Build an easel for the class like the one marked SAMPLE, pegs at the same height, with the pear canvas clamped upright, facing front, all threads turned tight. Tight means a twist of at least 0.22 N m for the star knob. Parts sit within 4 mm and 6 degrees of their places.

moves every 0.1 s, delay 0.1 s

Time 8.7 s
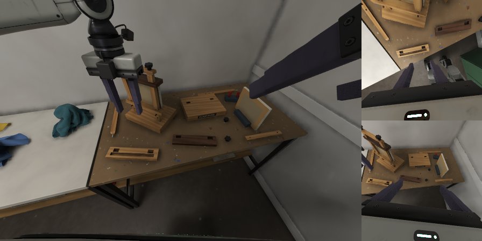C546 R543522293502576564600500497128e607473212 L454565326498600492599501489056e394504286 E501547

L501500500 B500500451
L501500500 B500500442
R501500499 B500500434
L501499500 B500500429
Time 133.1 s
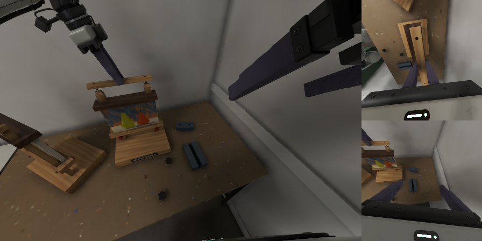C545 R536523297495576564600500509128e608473223 L440550358525596509467500595025e401506284 E495545

L500505500
L500505500
L500505500
L500505500
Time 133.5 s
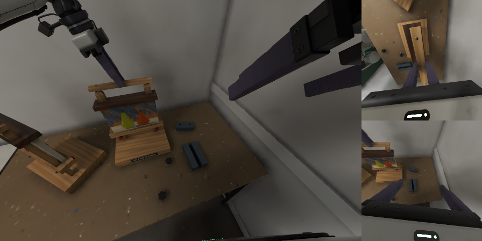C545 R536523297494576564600500509128e608473223 L440553358525596509467500595025e400507284 E495545

L499505500
L500506500
L500505499
L500500500
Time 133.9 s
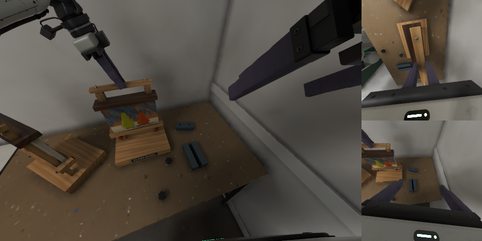C545 R536523297494576564600500509128e608473223 L440554358525596509467499595025e399508284 E495545

hold
hold
hold
hold
hold
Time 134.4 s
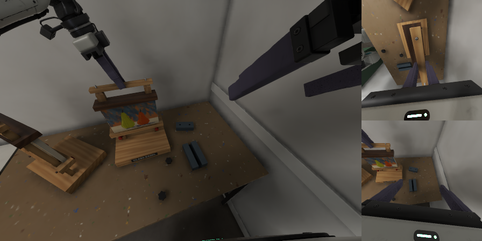C545 R536523297495576564600500509128e608473223 L440554358525596509467500595025e399508283 E495545

E501500
E515500
E540500
E563500
E569500
E552500
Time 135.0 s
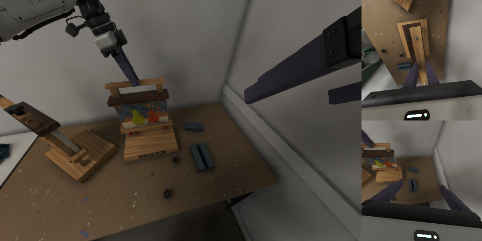C545 R545523291503576564600500495128e606473208 L457554364526596505480500598025e407508296 E503545

hold
hold
hold
hold
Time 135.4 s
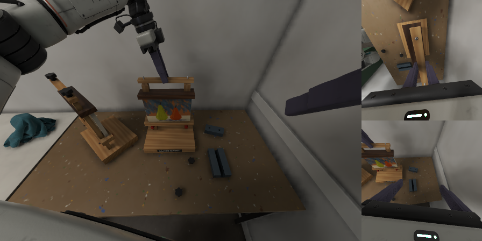C545 R555523282514576563598500478128e600473189 L482554369527596501498500600025e420508311 E513545

hold
hold
L500500500500500500521
hold
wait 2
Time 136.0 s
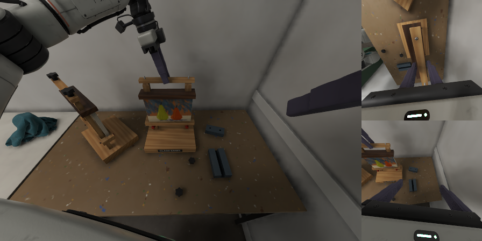C545 R555523282515576563597500477128e600473189 L482554369527596501498500600045e420508311 E513545

L500499500
L500490499
L500477499
L500472497499498500500
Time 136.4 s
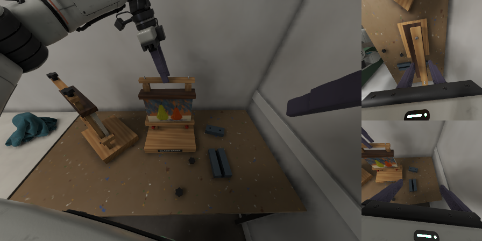C545 R555523282515577563597500477128e600473189 L482551369527596500498500600046e421507311 E513545

L502474492498495501512
L504481484498491502500
L506487476498489502500
L507497467496487502500
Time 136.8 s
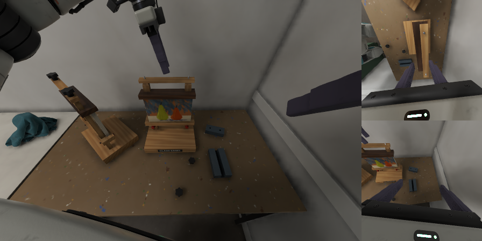C545 R555523282515577563597500477128e600473189 L483541364525597501488502599058e422502309 E513545

L509507461496485502500
L510517458496483503500
L510525457495482503500
L509534458495481503500e487501496
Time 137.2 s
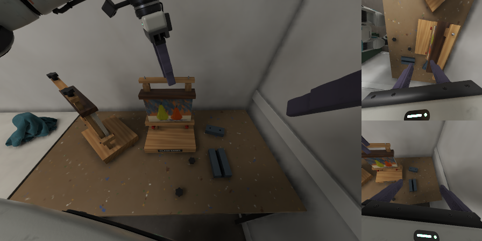C545 R555523282515577563597500477128e600473189 L487545347521598501465506594058e414500307 E513545

L509541460495481503500e490502497
L508546461495481503500
L507549463496480503500
L506551465497480503500
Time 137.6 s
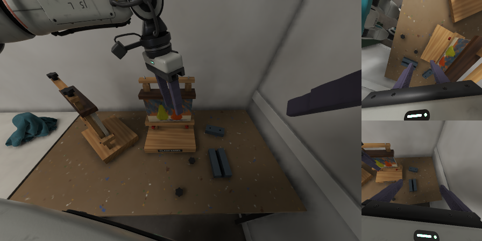C545 R555523282515577563597500477128e600473189 L491564330516599500440509579058e410502305 E513545

L504552467497481504500
L504552468497481503500
L504552468497481503500e513508508
L503551467498481503500e518508509
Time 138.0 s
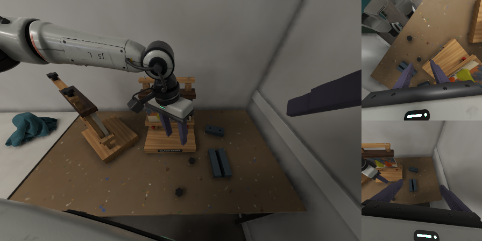C545 R555523282515577563597500477128e600473189 L493587315510599500419508558058e412506308 E513545

L502550468498481503500e521512510
L502547468498482503500e524514510
L502544468499483503500
L502542467499483503500
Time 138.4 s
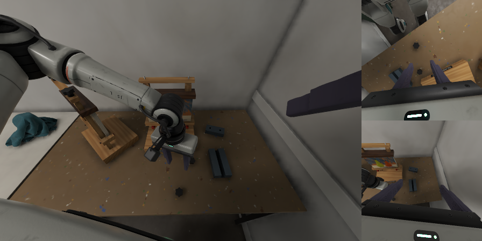C545 R555523282515577563597500477128e600473189 L494608301505600500406505534058e421511312 E513545

L502541468499483503500
L502536474500485502500
L501530481500487502500
L501518489500491501500
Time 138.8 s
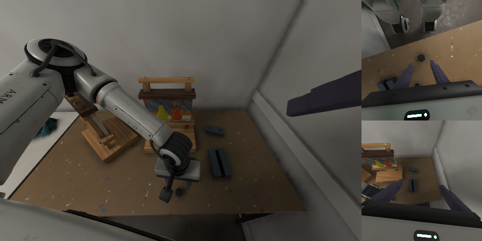C545 R555523282515577563597500477128e600473189 L495625288501600500401501511058e434520316 E513545

L501506496
hold
hold
L499511502
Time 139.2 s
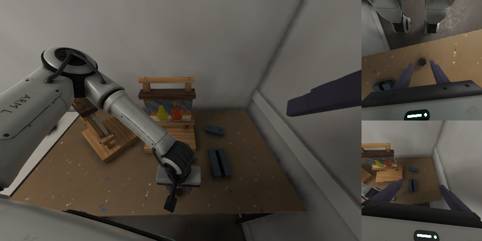C545 R555523282515576563597500477128e600473189 L495628286500600500400500505058e437524316 E513545

L498522502500499501500e506512501
L499526501e508515501
L500523501e505514501
L500514500
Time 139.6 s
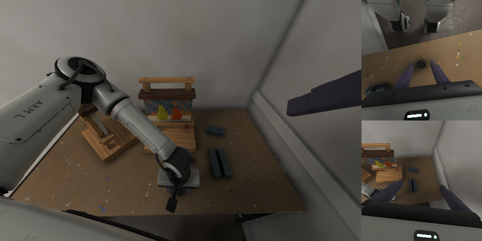C545 R555523282515577563597500477128e600473189 L495637287499600500400499504058e439528317 E513545

L500505500
hold
L500500500500500499460
L500500500500500500460
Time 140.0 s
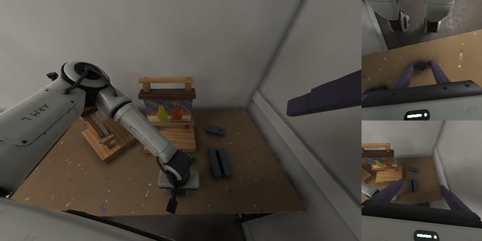C545 R555523282515576563597500477128e600473189 L495640287500600500400500504058e440531317 E513545

L499500500500500500460
hold
L500500500500500500460
L500500500500500500470
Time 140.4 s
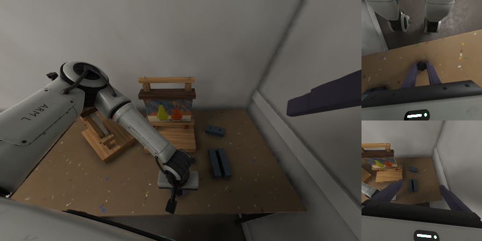C545 R555523282515576563597500477128e600473189 L495640287500600500400500504030e440531317 E513545

hold
hold
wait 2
L500487500
L500475501
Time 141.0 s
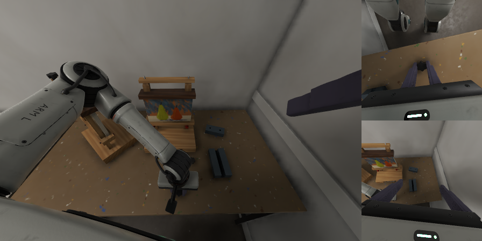C545 R555523282515576563597500477128e600473189 L495639287500600500400500504030e440531317 E513545

L498473504
L496475509500498500500
L491474518500491500500e478479497
L487471527499485500500e472477494
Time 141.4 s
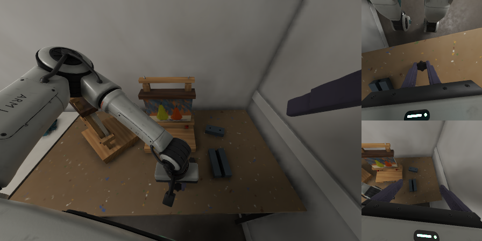C545 R555523282515576563597500477128e600473189 L493627290500600500400500501030e435523316 E513545

L484467534499480500500
L482462538500477501500
L481459538500476501500
L481459537500475501500
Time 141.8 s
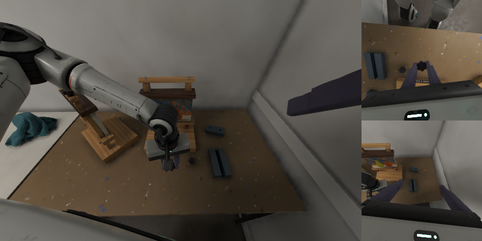C545 R555523282515576563597500477128e600473189 L486612305500600500404500471030e420513313 E513545

L481458535500475501500
L481457534501475500500
L481457532501474500500
L481459529500475501500
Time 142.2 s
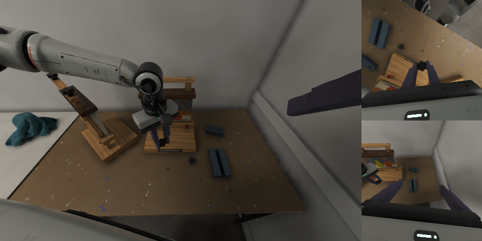C545 R555523282515576563597500477128e600473189 L478593320501600500423501437030e407506306 E513545

L483466523500479501500e491486490
L487475517500484501500e494488492
L492486509500491500500
L497496503
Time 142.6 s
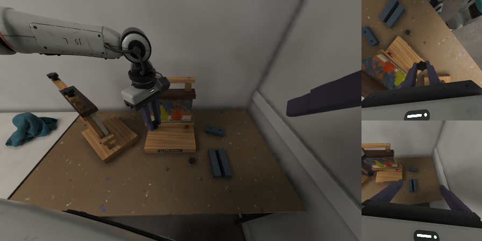C545 R555523282515576563597500477128e600473189 L471580329500600500444500417030e402501302 E513545

hold
hold
L501500500
hold
hold
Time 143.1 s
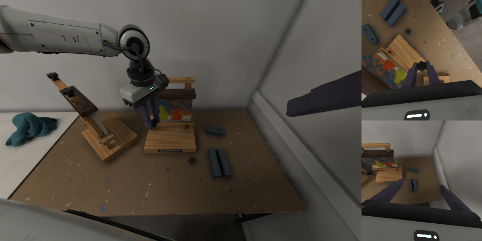C545 R555523282515576563597500477128e600473189 L471579329500600500445500417030e402501301 E513545

L501500500
hold
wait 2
B500500497
B500500487
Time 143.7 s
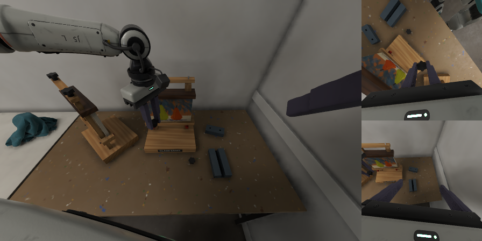C545 R555523282515576563597500477128e600473189 L471579329500600500444500417030e402501301 E513545

B500500472
L501500500 B500500458
R501500499 B500500446
L501500500 B500500437
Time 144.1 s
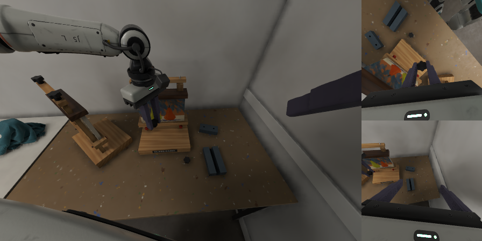C545 R555523282515577563597500477128e600473189 L471579329501600500444500417030e402501301 E513545

B500500431
R501500500 L501500500 B500500428
B500500428
B500500432
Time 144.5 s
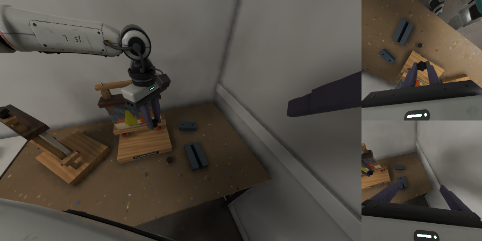C545 R555523282515576563597500477128e601474188 L472579329500600500444500417030e403501302 E513545

B500500438
B500500447
R499500500 L499500500 B500500458
B500500472
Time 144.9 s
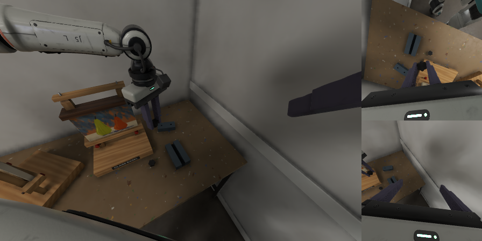C545 R555523282514576563597500478128e601474188 L472579330500600500444500417030e403501302 E513545

B500500487
R499500501 L498500500
hold
hold
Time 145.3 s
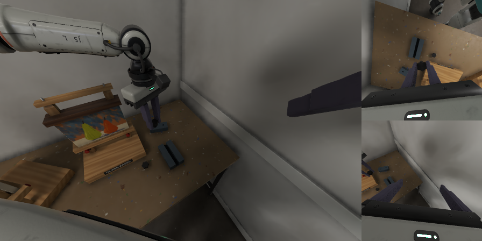C545 R555523282514576563597500477128e600473189 L471579329500600500444500417030e402501301 E513545

hold
hold
E512500
E538500
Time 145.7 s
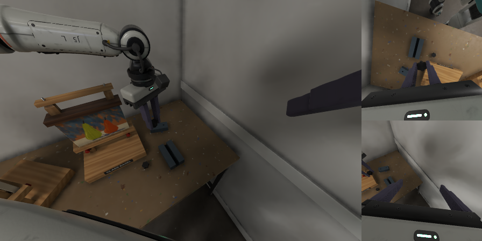C545 R555523282515576563597500477128e600473188 L471579330500600500444500417030e402501301 E513545

E569500
E590500
E592500
E572500
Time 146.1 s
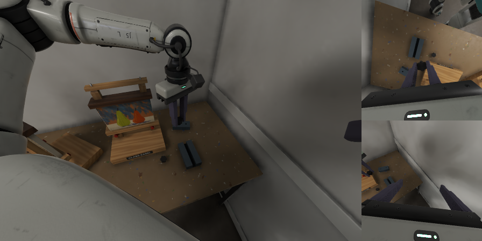C545 R567523263532576556587500451128e584473161 L500579333500600500423500436030e426501325 E530545

hold
hold
hold
hold
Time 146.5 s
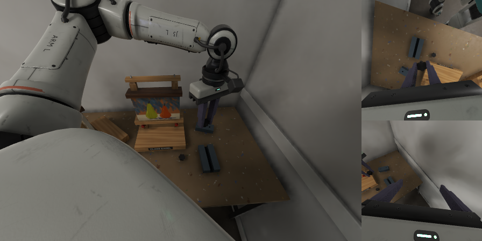C545 R572523249542576549576500435128e569473145 L520579330500600500412500452030e446501337 E541545

hold
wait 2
L499490508500495500500
L497478517500489500500
L496468525500484500500
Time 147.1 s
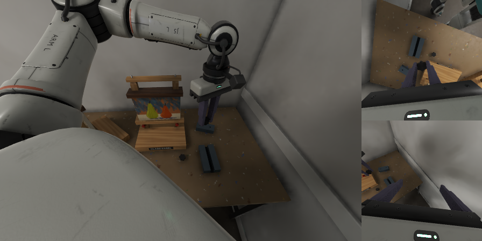C545 R572523249542576549576500435128e569473145 L520576332500600500415500448030e446501337 E541545

L495462530500480500500
L492458534500476500500
L489458537501474500500
L484461538501472501500
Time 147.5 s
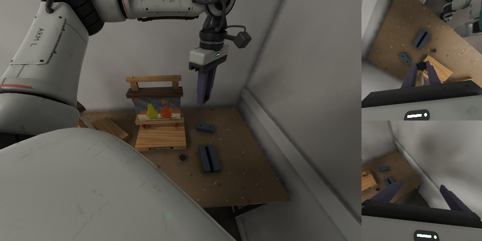C545 R572523249542576549576500435128e569473145 L517559346501600499436500423030e442497335 E541545

L479464538500471501500
L475467538500472501500
L472471537501472501500e494491494
L472478532501475501500e494492494
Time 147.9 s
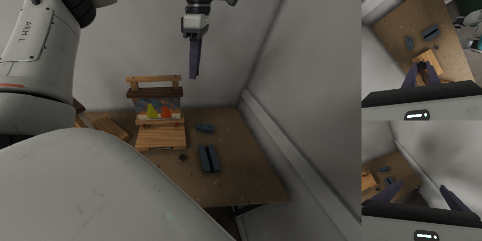C545 R572523249542576549576500435128e569473145 L507544363501600499474499404030e440493333 E541545

L475485526501480500500
L482494519501485501500
L489503512500489501500
L496513506500494501500
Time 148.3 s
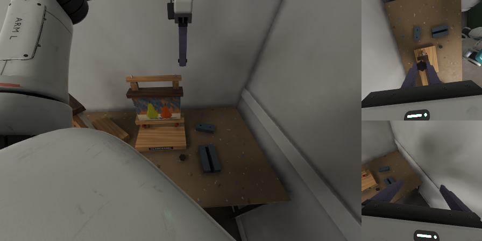C545 R572523249542576549576500435128e569473145 L498539373500600500502500400030e438491332 E541545

L499518502
L499513500
L500505500500500499500
hold
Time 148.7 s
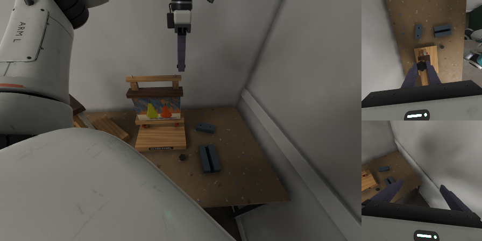C545 R572523249542576549576500435128e569473145 L497544374500600500506500400030e437493333 E541545

hold
L491501500
L483503499
L484505499
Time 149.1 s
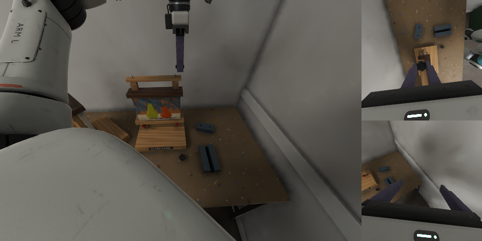C545 R572523249542577549576500435128e569473145 L494545374500600500506500400030e435494333 E541545

L490506500
L496504500
hold
L500500500
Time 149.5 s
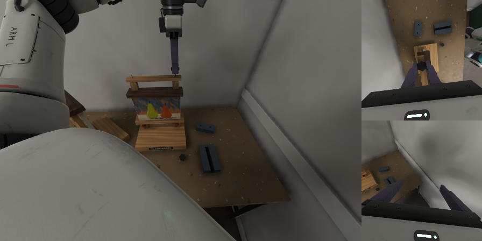C545 R572523249542577549576500435128e569473145 L491547374500600500506500400030e430496333 E541545

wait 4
L499500500
hold
hold
hold
L501501500
L501503501
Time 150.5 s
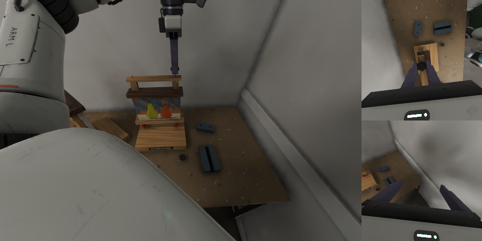C545 R572523249542576549576500435128e569473145 L491547374500600500506500400030e430496333 E541545

L501504501
L500505500
L500505500
L500505500
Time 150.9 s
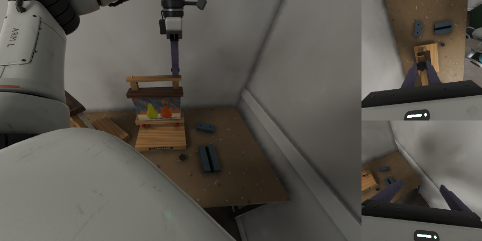C545 R572523249542576549576500435128e569473145 L491548374500600500506500400030e430496333 E541545

L500504500
L500500500
hold
L500500500
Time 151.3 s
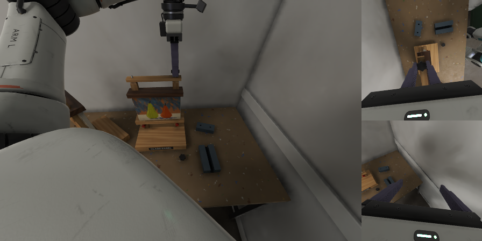C545 R572523249542576549576500435128e569473145 L491549374500600500506500400030e429497333 E541545

hold
hold
hold
L500500500499523500505
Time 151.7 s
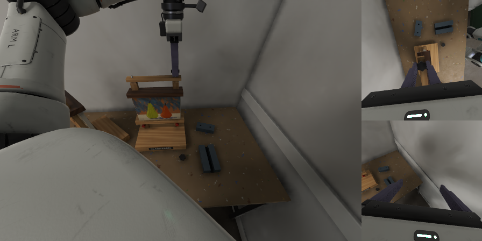C545 R572523249542576549576500435128e569473145 L491549374500600500506500400030e429497333 E541545

L500500500499546500500
L500500500499555500500
L500500499500555500500
L500500499500555499500e498503501
